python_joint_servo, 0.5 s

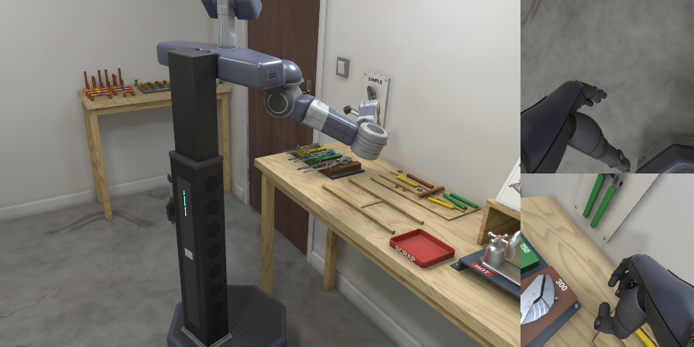R joints 65 71 -90 95 59 -55 29, 545 -256 948, 0 11 -99, 99 12 2, 15, tips 17 26 106, 17 69 108, 6 43 74, -10 40 66, -21 39 59. L joints 90 11 -5 32 2 -35 -7, 107 468 496, -9 -47 -88, -15 -87 48, 96, tips 15 12 123, 21 -106 124, 4 -106 125, -13 -107 122, -28 -104 102. Torso joints 614. Base. Camera -947 -1185 1612, 63 66 -41, 72 -69 0
right.servo_j([1.132, 1.237, -1.577, 1.666, 1.031, -0.953, 0.509])
right.gripper.move(0.015)
right.move_thumb(0.017, 0.026, 0.106)
right.move_index(0.017, 0.069, 0.108)
right.move_middle(0.006, 0.043, 0.074)
right.move_ring(-0.010, 0.040, 0.066)
right.move_little(-0.021, 0.039, 0.059)
left.servo_j([1.575, 0.198, -0.093, 0.561, 0.040, -0.611, -0.115])
left.gripper.move(0.096)
left.move_thumb(0.015, 0.012, 0.123)
left.move_index(0.021, -0.106, 0.124)
left.move_middle(0.004, -0.106, 0.125)
left.move_ring(-0.013, -0.107, 0.122)
left.move_little(-0.028, -0.104, 0.102)
torso.move(0.614)
base.move(0.000, 0.000, 0.000)

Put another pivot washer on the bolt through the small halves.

right.servo_j([0.969, 1.166, -1.493, 1.592, 0.585, -1.307, 1.359])
right.move_index(0.017, 0.068, 0.108)
right.move_middle(0.006, 0.044, 0.074)
